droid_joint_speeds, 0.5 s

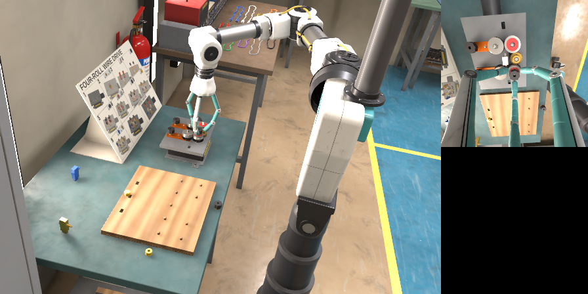R joints 94 72 -103 112 -93 82 68, 418 -314 122, -1 -1 -100, -88 47 1, 31, tips 0 -22 199, 19 11 200, -19 12 199. Torso joints 433. Camera 86 879 918, 17 -80 -57, -95 -29 12

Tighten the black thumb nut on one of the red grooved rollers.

[-0.01, 0.00, 0.00, -0.01, 0.00, -0.01, 0.03, 0.97, 0.000, 0.027, -0.007, -0.036, -0.021, -0.013, 0.033, -0.020, -0.011, 0.000]
